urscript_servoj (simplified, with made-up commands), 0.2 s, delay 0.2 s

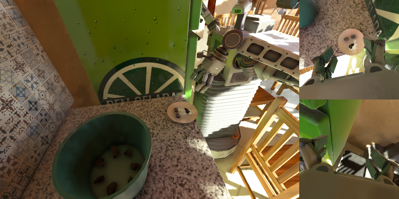R joints 91 116 -42 94 -60 91 -23, 315 -665 380, 77 17 -61, 24 -97 3, 112. L joints 55 107 -21 130 -71 83 30, 416 393 217, 47 -6 -88, -6 -100 4, 85. Torso joints 284. Camera 655 942 613, 1 -77 -64, -99 7 -10
right: servoj([1.5856, 2.0314, -0.7296, 1.6429, -1.0547, 1.5954, -0.4052])
right: rq_move(0)
left: servoj([0.9590, 1.8630, -0.3710, 2.2695, -1.2472, 1.4539, 0.5263])
left: rq_move(61)
set_torso([0.284])

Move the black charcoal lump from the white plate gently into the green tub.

right: servoj([1.5878, 2.0342, -0.7308, 1.6434, -1.0526, 1.5960, -0.4067])
left: servoj([0.7589, 1.6783, -0.3233, 2.2809, -1.4362, 1.5538, 0.6308])
